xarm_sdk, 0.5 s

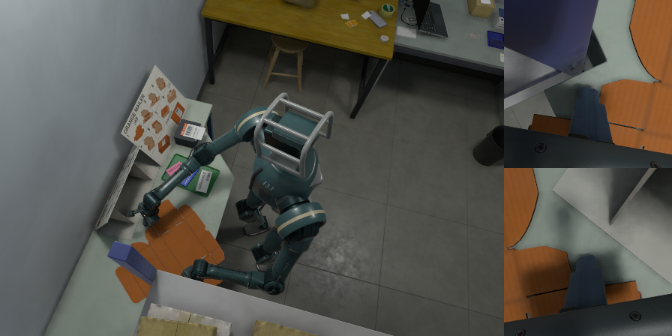R 625 -123 20, 35 9 -93, 29 -96 2, 0. L 514 232 21, 35 15 -92, 31 -95 -3, 0. Base. Camera 408 484 1671, -20 -39 -90, -94 35 5
right.set_servo_cartesian([624.6, -123.3, 19.5, 178.8, -21.3, 17.4])
right.set_gripper_position(0)
left.set_servo_cartesian([514.3, 231.8, 21.3, -178.0, -22.5, 17.4])
left.set_gripper_position(0)
base.move(0.0, 0.0, 0.0)

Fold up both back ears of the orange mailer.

right.set_servo_cartesian([626.6, -114.2, 11.3, 178.6, -22.0, 17.5])
left.set_servo_cartesian([516.9, 231.8, 14.2, -178.0, -22.5, 17.4])
left.set_gripper_position(8)
base.move(-0.1, 0.0, 0.0)
